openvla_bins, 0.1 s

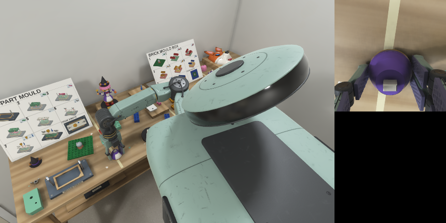R -264 214 986, 1 75 67, 72 -47 52, 55. Base. Camera 840, -1 -74 -67

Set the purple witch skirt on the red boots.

128 125 125 128 128 128 106 128 128 128
